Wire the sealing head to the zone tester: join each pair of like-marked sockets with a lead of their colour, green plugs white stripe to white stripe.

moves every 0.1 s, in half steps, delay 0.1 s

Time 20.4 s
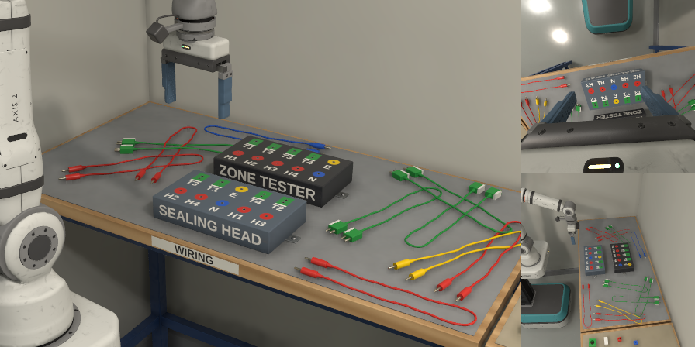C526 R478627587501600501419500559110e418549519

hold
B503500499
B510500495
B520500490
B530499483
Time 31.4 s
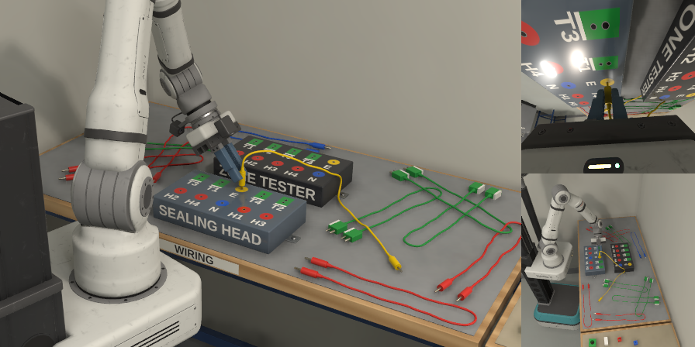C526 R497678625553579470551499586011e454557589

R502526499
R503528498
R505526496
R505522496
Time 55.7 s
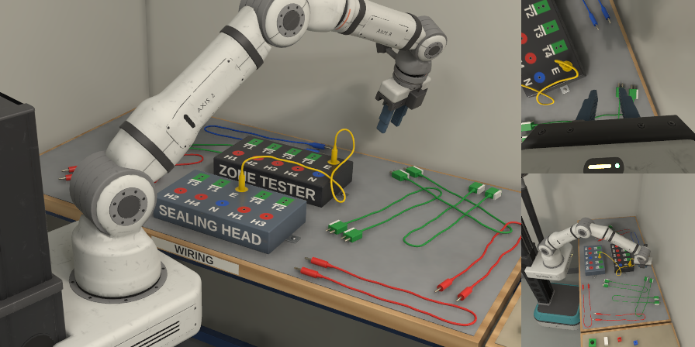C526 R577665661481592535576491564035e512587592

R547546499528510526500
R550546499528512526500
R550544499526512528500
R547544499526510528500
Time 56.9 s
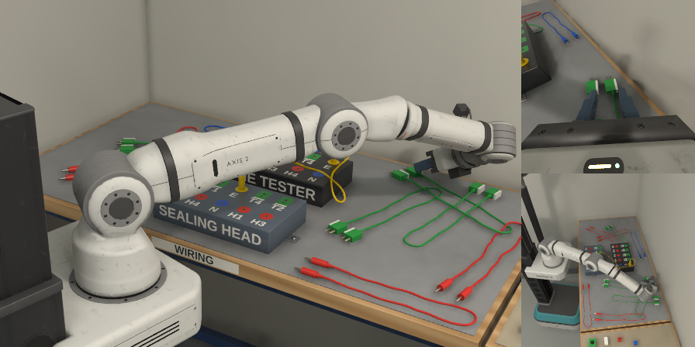C526 R598687662459556572587500549035e538634587

hold
hold
R496508521
R489516541500498500500
R484526545
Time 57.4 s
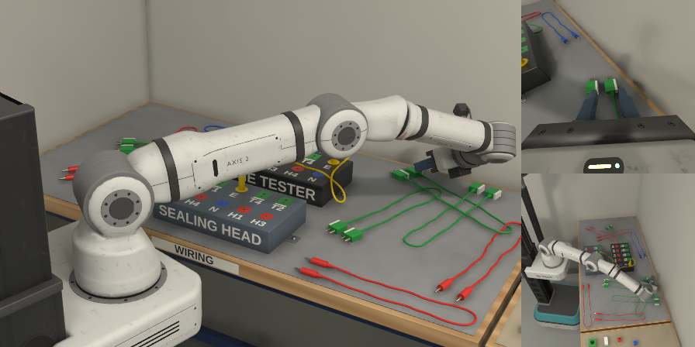C526 R598687663459556572587500549035e538635587

R486528534
R487524520
R493520510
R498514504
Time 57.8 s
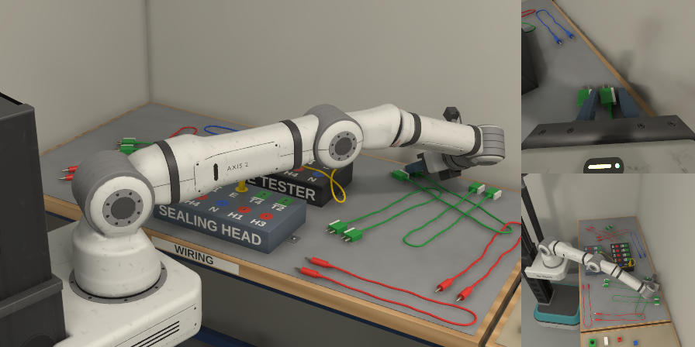C526 R595692671458556571586500550035e536641592

R498510501
hold
R500508500
hold
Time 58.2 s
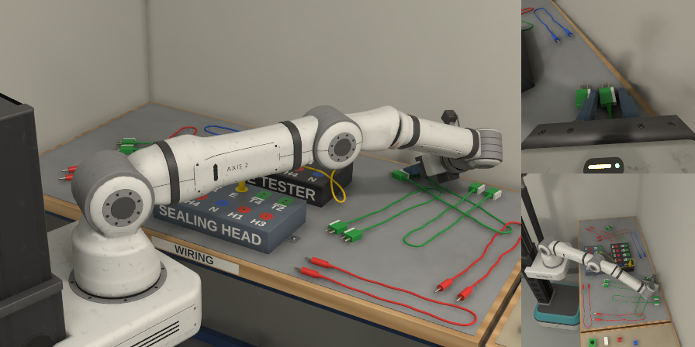C526 R595694671458556572586500550035e536641592

R500508500498500501465
hold
hold
hold
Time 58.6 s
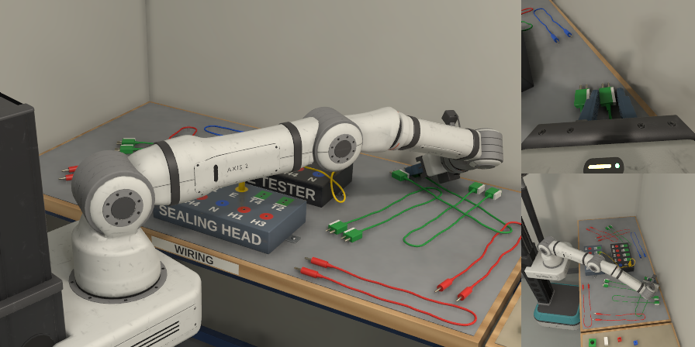C526 R595694672459555572587499550026e537642592

hold
hold
R496492498
R493472498
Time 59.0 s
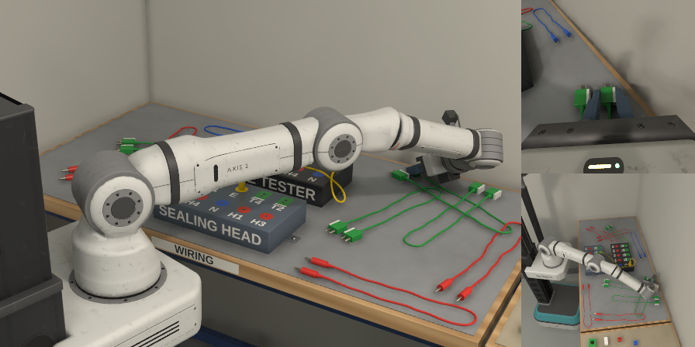C526 R595694672459555572587499550024e537642592

R486440498499496496500
R475420497498492491500
R454412495497484487500
R437414493497476480500
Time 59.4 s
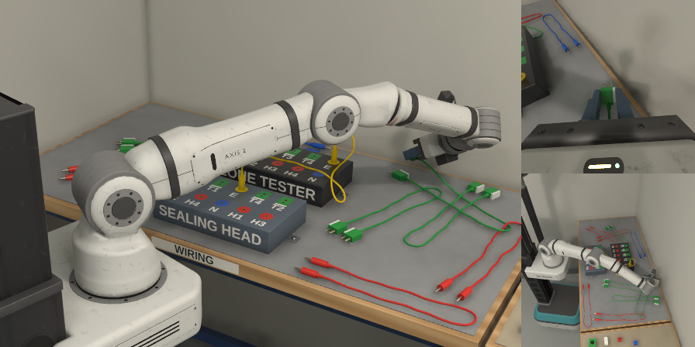C526 R591681671458558570585497553024e535629592

R427416491497472477500
R424418490497470477500
R425424492497470480500
R431430493497470482500
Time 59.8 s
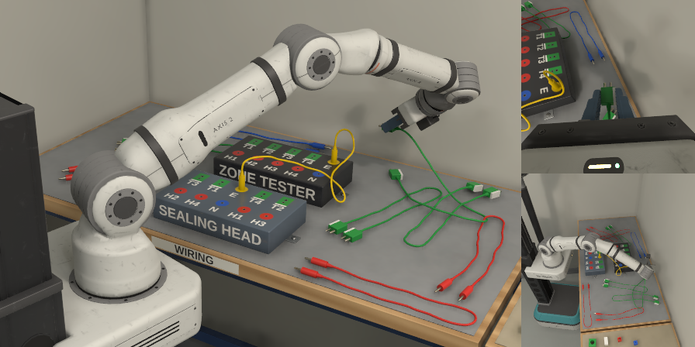C526 R576664670455566560571485569024e525604592

R447446493497478487500
R466466496500480487500
R485484497520462474500
R494494499538440458500
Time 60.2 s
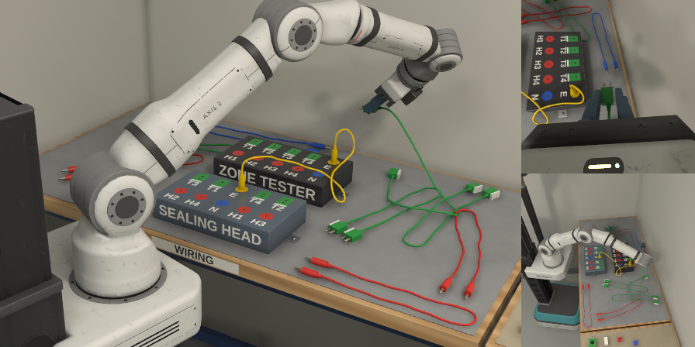C526 R566654669453572552555478580024e516591592

R500498500548430451500
R500498500550426447500
R500500500551426445500
R502500499550426447500
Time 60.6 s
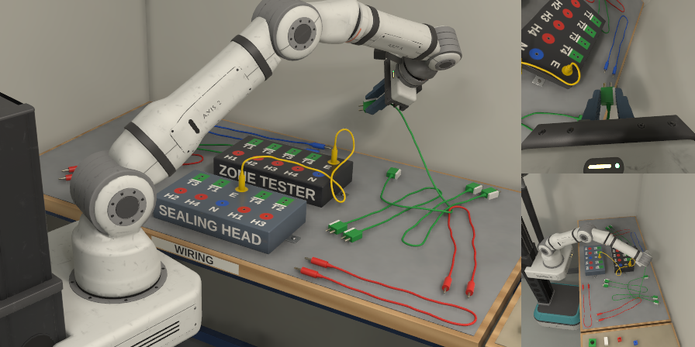C526 R566654669453571552496439580024e516591592

R502500499550426447500
R500500500550424447500
R500500500550424447500
R500500500551426445500
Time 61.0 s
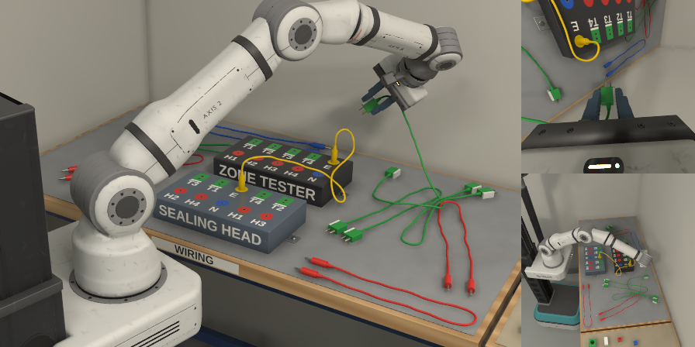C526 R566654668453571552437432536024e516591592

R500500500551426445500
R499498498550426447500
R500498500548426445500
R497500500547430449500
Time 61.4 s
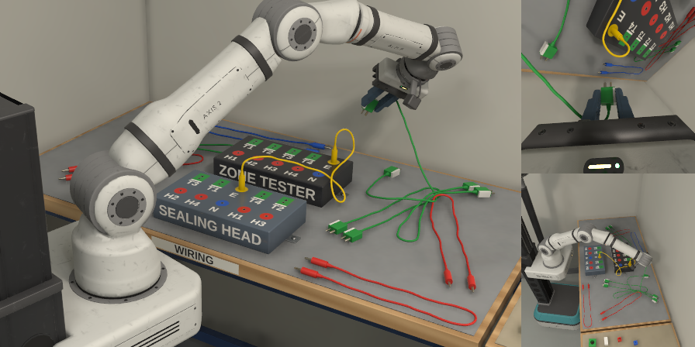C526 R566654668453571552412461473024e516591592

R489496499530450464500
R478492497511472481500
R456490496500478487500
R438492492499474486500
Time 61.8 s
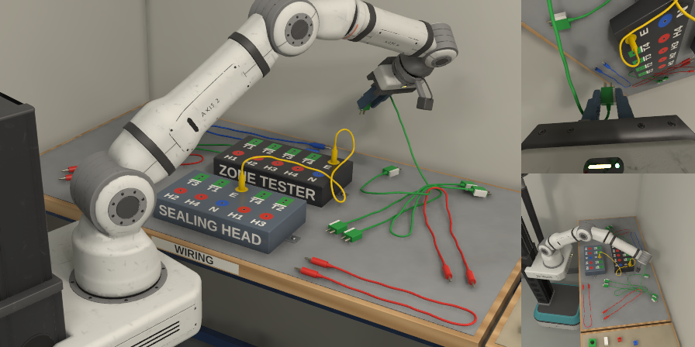C526 R563653668453573549420488441024e514589592

R427494491498470484500
R426496489498468484500
R427500491498466484500
R431508490499468486500
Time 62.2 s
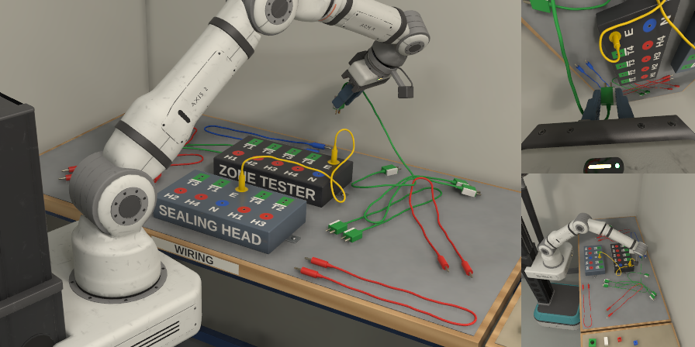C526 R548653666452579538434496425024e505580592

R445530492499474488500
R464554495500482493500
R482576499498490497500
R492584499
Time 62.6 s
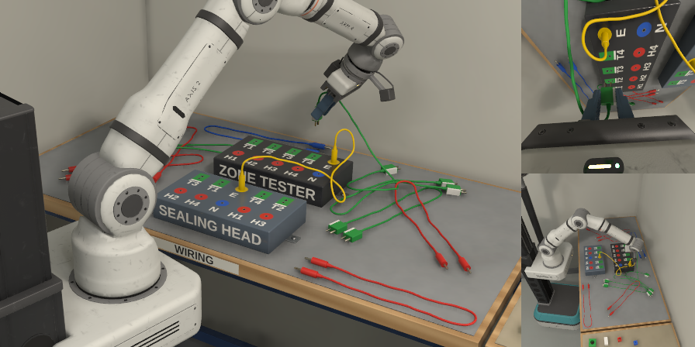C526 R538661665453583529447500415024e499576594

R499570498500500500500
R502546499
R502522499
hold
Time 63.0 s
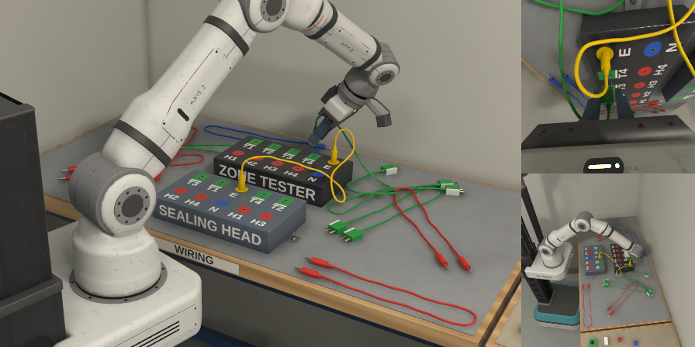C526 R537674665452583529448500415024e502581597

hold
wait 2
R499508498
R498514497
R499516498
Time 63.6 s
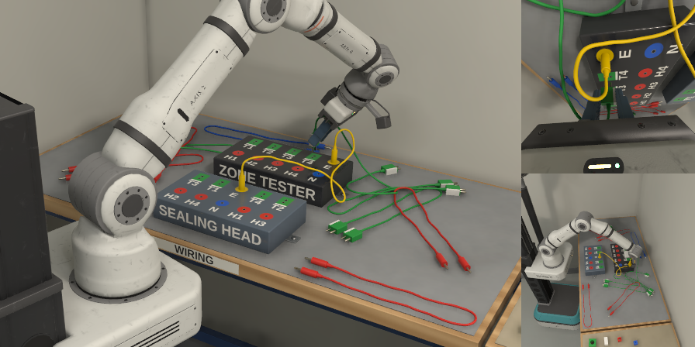C526 R537675665453583529448500415024e502581597

R500510500
R500510500
R500510500
R500510500
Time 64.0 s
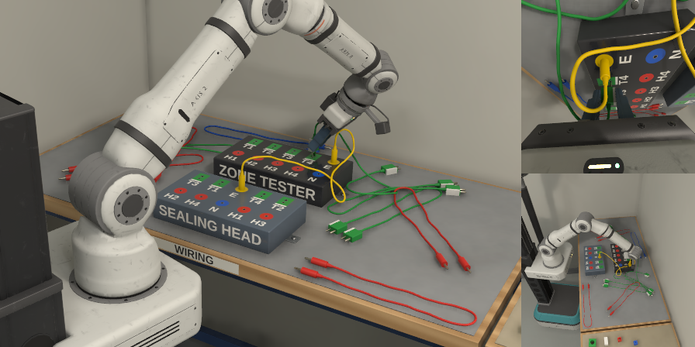C526 R537677665453583529448500415024e503582597

R500508500
hold
hold
hold
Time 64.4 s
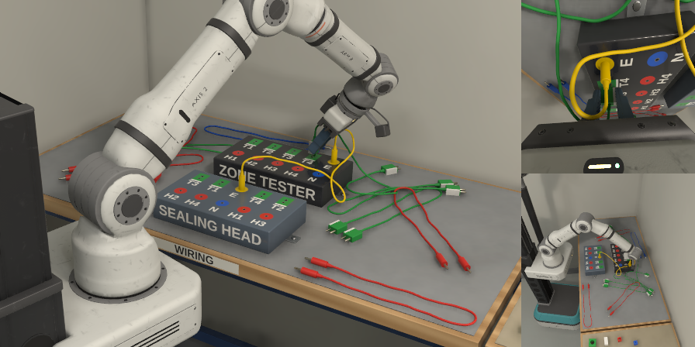C526 R537678665452583529448500415024e504583598

R499514498
R499524498
R497528500
R496530501
R494528502
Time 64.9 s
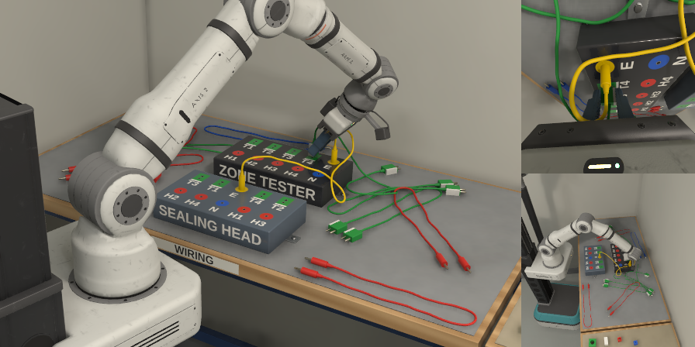C526 R537680665452583530448501415024e504583598

R496520501
R498510501
R500500500
R500496500
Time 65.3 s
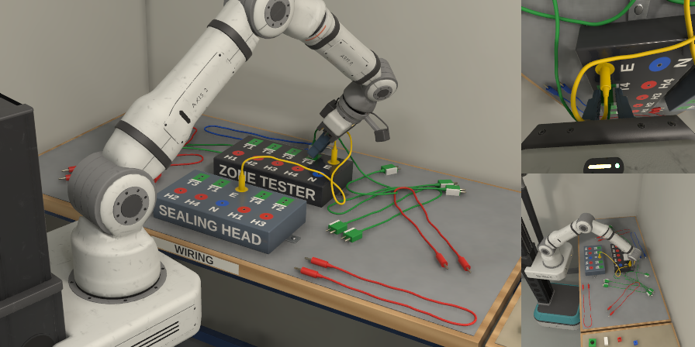C526 R537681665453583530448501415024e504584598

hold
hold
R500502500
R500506500500500500516
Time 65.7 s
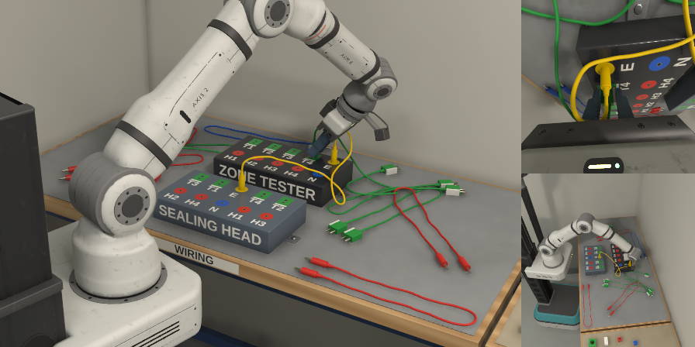C526 R537681665453583529448500415024e504583598

hold
hold
hold
hold
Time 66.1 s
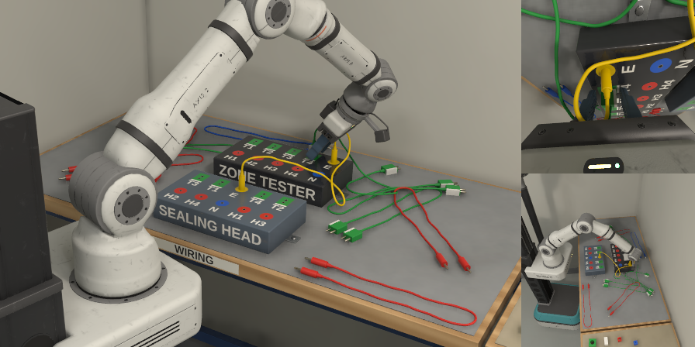C526 R537682665453583529448500415040e504584598

hold
hold
R506482495
R514462489
R522436486
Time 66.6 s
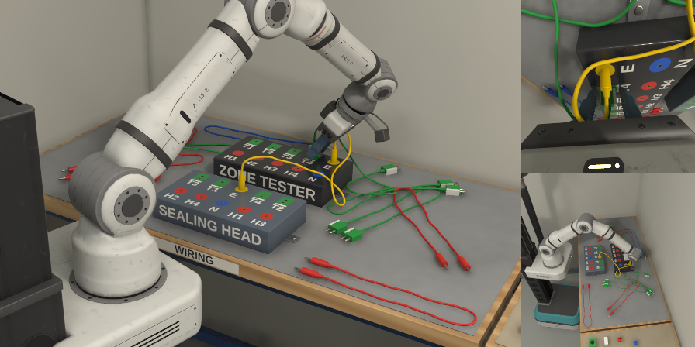C526 R537681665453583529448500415040e504583598

R523418487
R520414490500498497500
R515422496500494493493
R516446501499488486500
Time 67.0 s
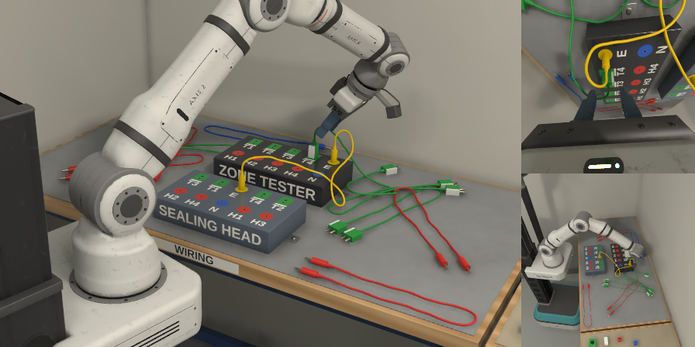C526 R542665662453584529448500414040e502579594

R519470505499484476500
R524490504500480470500
R526496505498478468500
R528500506498476468500
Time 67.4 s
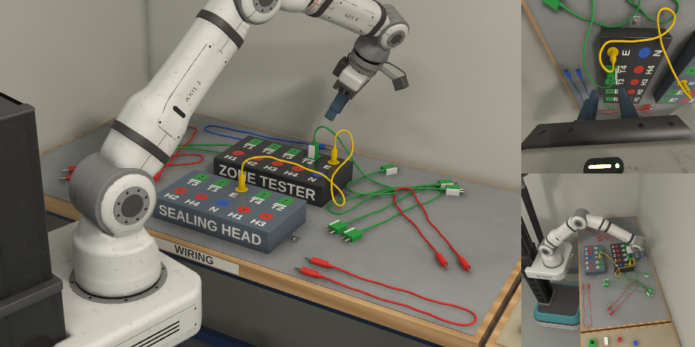C526 R546657662464590523458507409033e499576593

R528502506498476468500
R526502505500478467500
R526500505500478467500
R528500506498478468500
